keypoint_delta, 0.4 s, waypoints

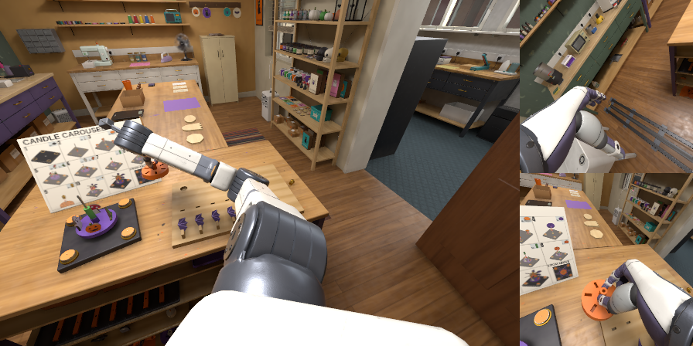R -377 415 599, -39 91 14, 30 -2 95, 3, tips 16 35 124, 17 60 126, 6 46 63, -10 43 56, -22 42 51. L -549 330 -314, 0 100 0, 99 0 -16, 96, tips 15 12 123, 21 -106 124, 4 -106 125, -13 -107 122, -28 -104 102. Base. Head -81 37. Camera 632, 0 61 80, 100 0 0

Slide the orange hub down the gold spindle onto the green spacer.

R377477414501499509500499500t503515495i502485495m500500500r500500500l500500500 L500500500499501500499500500 B500500500 E501500
